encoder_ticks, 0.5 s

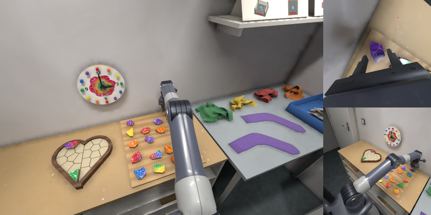R joints 13 76 22 -5 74 29, 743 -180 45, 11 -11 -99, -67 -75 1, 58. Torso joints 472. Base. Camera 23 124 710, 73 -26 -63, -34 -94 0
2200,2916,2296,1995,2893,2383,58,472,0,0,2048

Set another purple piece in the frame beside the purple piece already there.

2201,2928,2297,1996,2881,2381,58,472,0,0,2048
